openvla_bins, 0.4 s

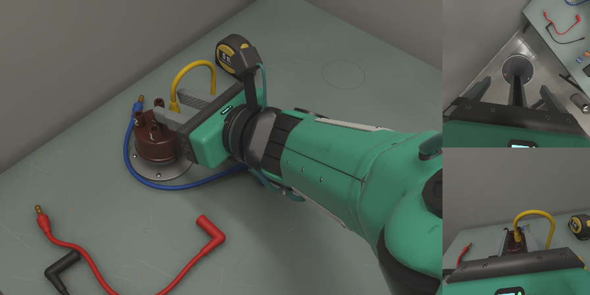R -62 -55 676, -70 -28 65, 67 -58 47, 34. L -412 29 144, -1 62 78, 99 11 -7, 110. Camera 1458, 1 -62 -78

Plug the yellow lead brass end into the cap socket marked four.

128 128 130 128 128 128 78 128 128 128 128 128 128 255
